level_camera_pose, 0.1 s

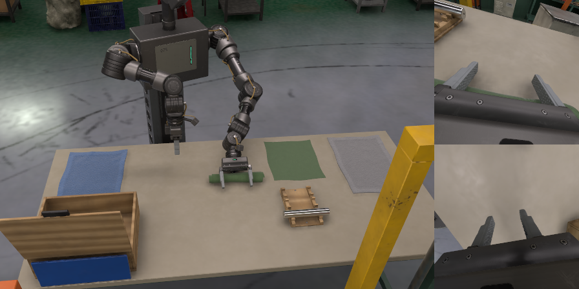R -156 1142 1380, 2 98 -17, 10 -18 -98, 51. L 103 1235 1258, 10 37 -92, -99 0 -10, 109. Base. Camera 1259, 1 63 78, 100 -1 0
R461785595502598483510482402051 L526809564510537408401500490109 B500500500

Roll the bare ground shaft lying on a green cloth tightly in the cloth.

R461786595 L526810564510537408401501490109
